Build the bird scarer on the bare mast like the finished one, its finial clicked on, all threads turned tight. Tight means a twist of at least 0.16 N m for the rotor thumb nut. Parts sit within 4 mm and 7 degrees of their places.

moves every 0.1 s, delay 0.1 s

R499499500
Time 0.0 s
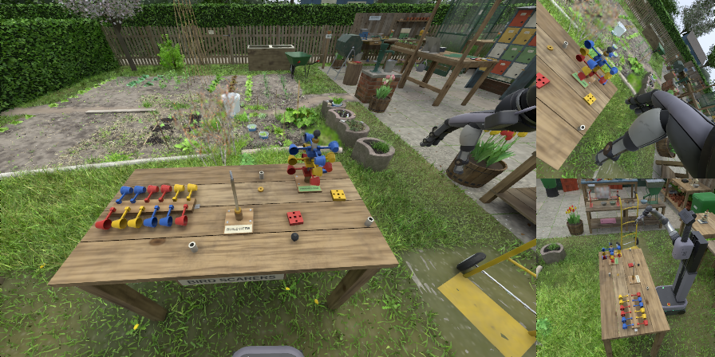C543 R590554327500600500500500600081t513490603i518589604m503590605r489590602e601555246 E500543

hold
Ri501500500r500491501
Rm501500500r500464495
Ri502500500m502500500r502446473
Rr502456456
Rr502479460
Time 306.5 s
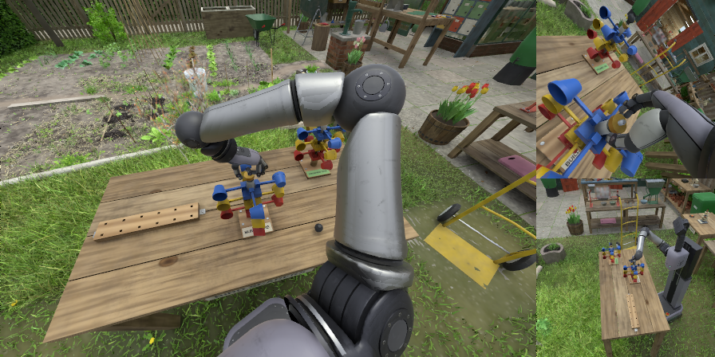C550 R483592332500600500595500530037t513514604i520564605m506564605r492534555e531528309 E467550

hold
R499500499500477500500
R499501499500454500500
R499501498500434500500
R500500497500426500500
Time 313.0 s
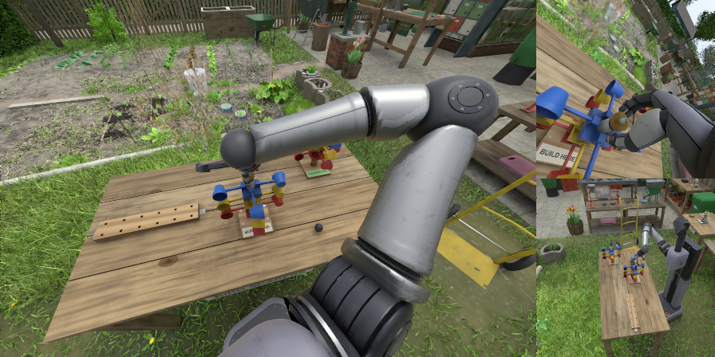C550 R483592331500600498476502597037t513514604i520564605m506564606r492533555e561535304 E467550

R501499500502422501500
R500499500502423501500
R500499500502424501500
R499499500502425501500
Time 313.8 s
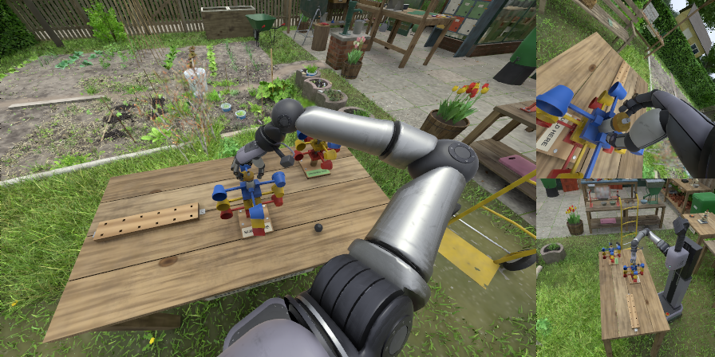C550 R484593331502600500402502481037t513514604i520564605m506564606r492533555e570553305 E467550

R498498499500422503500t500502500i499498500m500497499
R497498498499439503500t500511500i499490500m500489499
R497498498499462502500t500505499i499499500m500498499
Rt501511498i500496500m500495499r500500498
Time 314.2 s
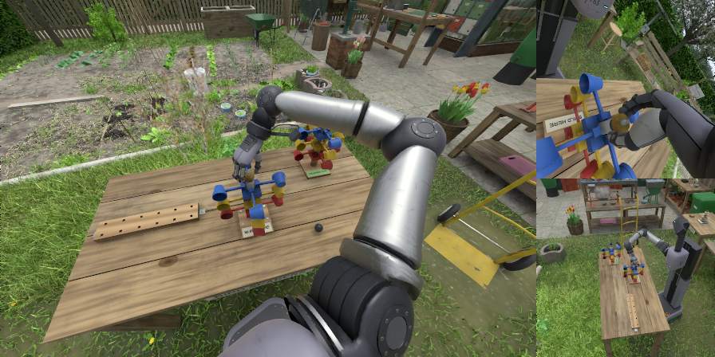C550 R483592331500600500436500423026t513520604i520558605m506559605r492533555e558547312 E467550

Rt501515496i499495499m499494498
Rt501515496r500500497
R499499498500501500500t501517495i499493498m500491497
R499499498501519500500t502517495i500492498m500491497r500500498
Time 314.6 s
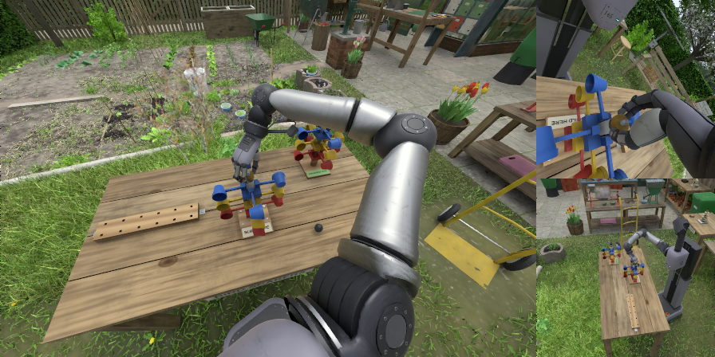C550 R483592331500600500440500420023t513522604i519557605m505558605r492533553e556547312 E467550

R500500498501542500500t502519494m500490497r500500498e533513485
R500499498501562500500r500500498
R500499498500572500500r500500498
R499499498500575501500i498492498r500500498
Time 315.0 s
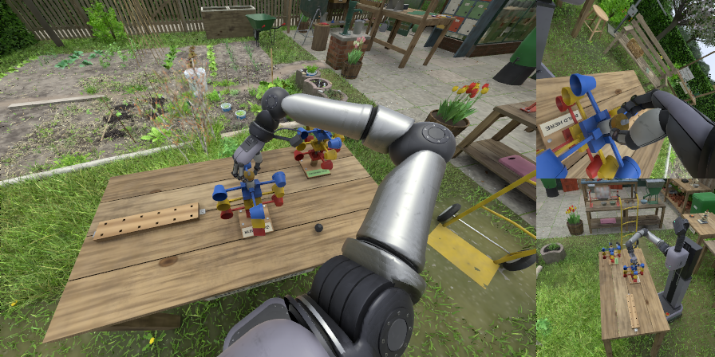C550 R483592331502600501408502460022t512523604i520557605m505559605r492533550e567551307 E467550

R499500499500575502500
R499500499500575502500e521514485
R499500499500575502500i499490497m500489496r500501499e509507494
R499499499501576501500e495494503
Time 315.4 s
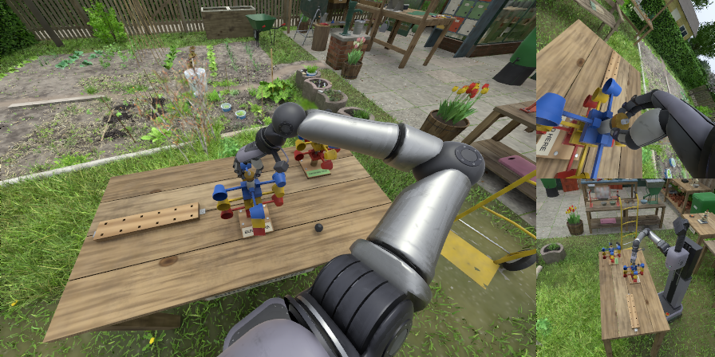C550 R483592331502600499407502538022t512524603i520558605m505559605r492534549e575555302 E467550

R499499500501577501500
R499499500502579501500t504517495r500501499
R500499500502579501500e450445513
R500499500502579500500
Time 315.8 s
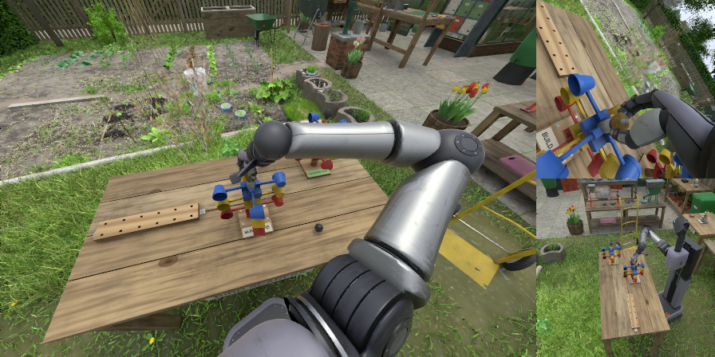C550 R483592331500600498465502593022t514524604i521558605m505558605r492535548e567545305 E467550

R500499500502579499500
R500499500502579499500t501517495r499501499
R500499500502579499500
R501500499502579499500e431471497
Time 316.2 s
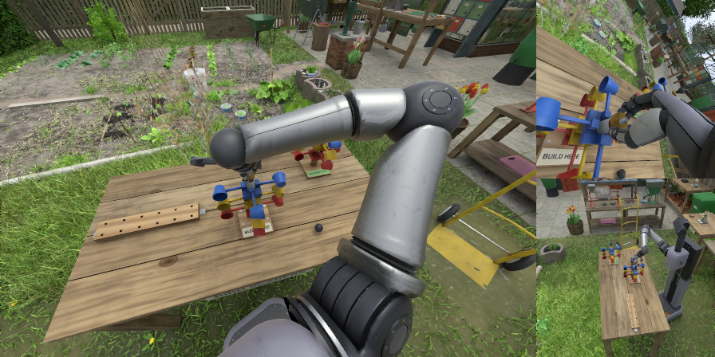C550 R483593332500600498546502589022t515522604i521557605m505557604r491536547e546529307 E467550

R501500499501578498500t500518494i498492498m500493497e432469487
R501499499501564499500t500509498i499496499m500497499e444472482
R501499499501542499500t500501500i500501500m500501500
R501499499t500499500i500502500m500502500
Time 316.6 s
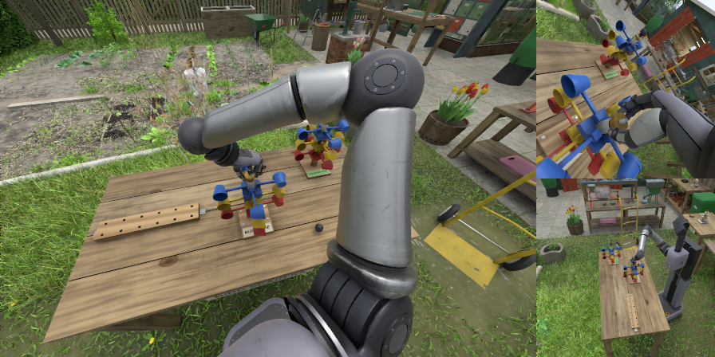C550 R483593331500600499593500537023t515521604i520557605m505557604r491536547e528521304 E467550

Rt500498500i500503500m500503500
Rt500497500i500504500m500504500
Rt500495500i500504501m500505501r500499503
Rt499495500r501498505
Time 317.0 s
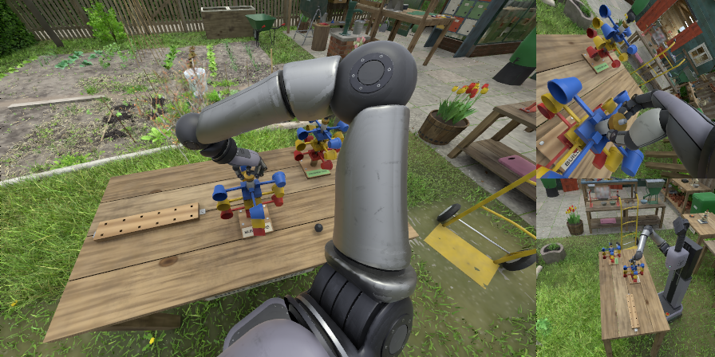C550 R483593331500600500595500530032t514517605i520561605m505561605r491536547e526520303 E467550

Rt499497500i500502501m500503501r501498506
Ri500501500r500499505
Rt499500500m500501500r500500504
hold
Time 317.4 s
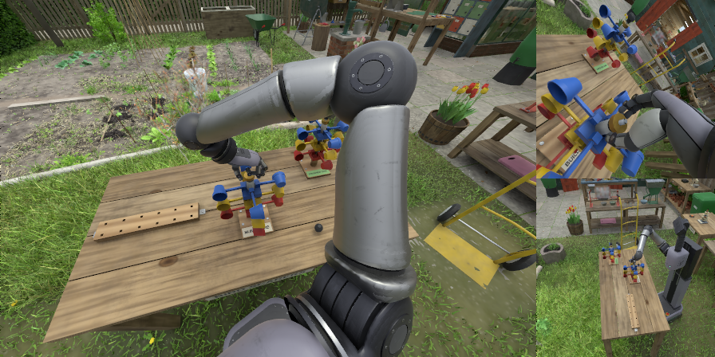C550 R483593331500600500595500530037t513514605i520563605m505564605r491534554e526520303 E467550

hold
R499499499500477500500
R499499499500454500500e529498496
R499499499500434500500
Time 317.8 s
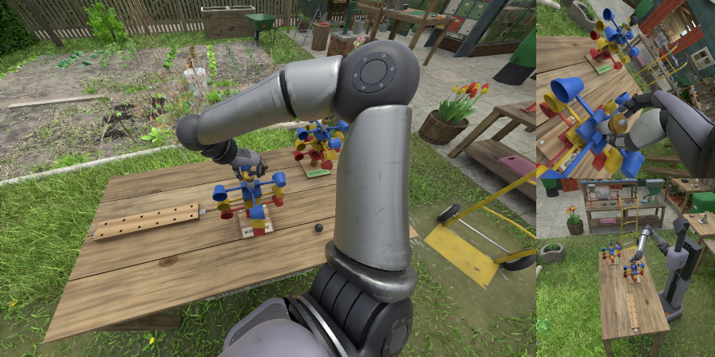C550 R483593332500600499589500546037t513514605i520563605m505564605r492534555e529520302 E467550

R500499498500426500500
R500499498501423500500e568517497
R499499497501422500500e579539505
R498499497500421501500e584564511
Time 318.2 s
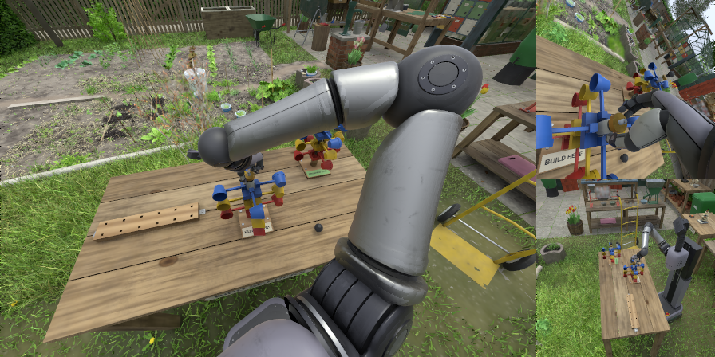C550 R483593332500600499529501596037t513514605i520563605m505564605r492534555e548524302 E467550

R498499498500421501500e580583511
R499499499501422501500
R501499500502422501500
R501499500502423501500
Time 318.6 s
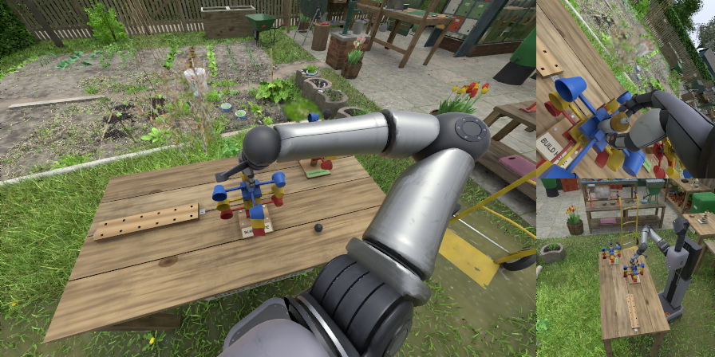C550 R483593331500600498448502585037t513514605i520563605m505564605r492534555e570547303 E467550

R500499500502424501500
R500499500502425501500
R499499501502425502500
R499498501501424502500
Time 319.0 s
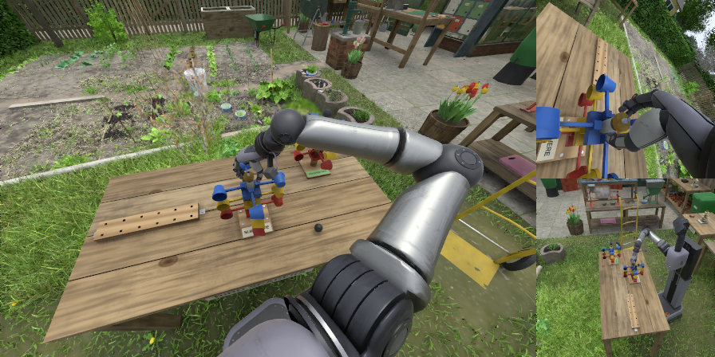C550 R483593331502600499401502511037t513514605i520563605m505564605r492534555e574556303 E467550

R499498500500423502500
R498498500500422502500
R497498499499422502500t500503500i500497500m500497500
R497498498499439503500t500511500i500495500m500499500
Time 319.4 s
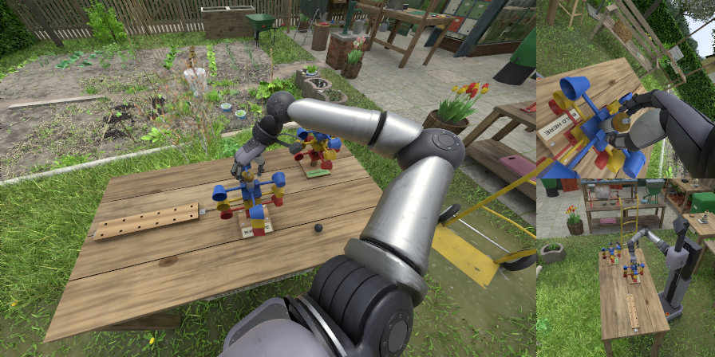C550 R484593331502600500418502443036t513514605i520563605m505564605r492534555e564549309 E467550

R497498498499462503500i500495500
Rt500505500i500495500m500501500
Rt499499500i500495500m500501500
Rt499504499i499498500m500498500
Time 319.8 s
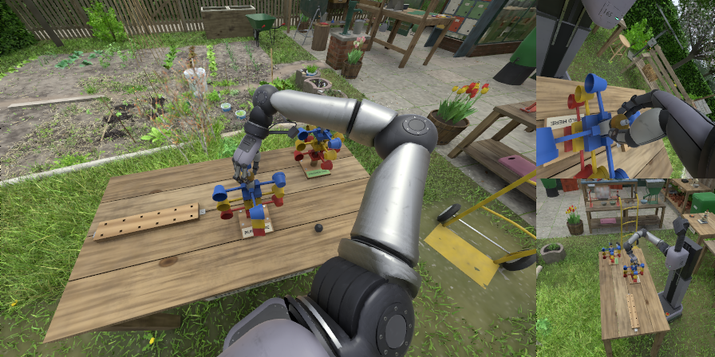C550 R483593331499600500440499420027t513520605i520556606m505563605r492534555e557548313 E467550

Rt500512497i499497499m500494499r500500498
Rt501515496i499496498m500493498
R499500499500502499500t500511497i499497499m500496499r500500498
R499499498500519499500t500511497i499495499m500497499r500500498e515507494
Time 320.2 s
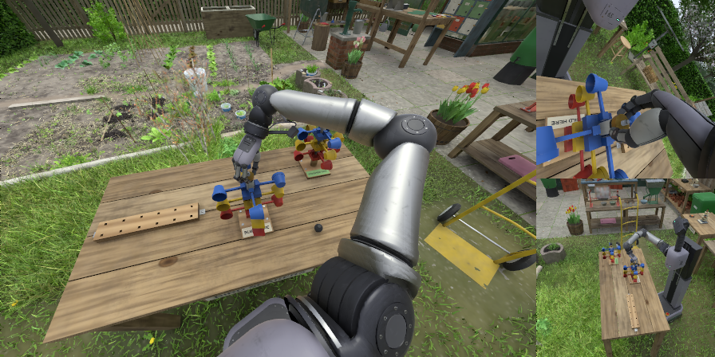C550 R483593331499600500440499420022t513523604i520556605m505559604r492534553e557548312 E467550

R499499498501542499500t500513496i499494498m500496499r500500498
R499499498501562500500t501515495i499493498m500495498r500500498
R499499499501572500500r500500498
R498499499500575501500t502512497i499494499m500495499r500500498
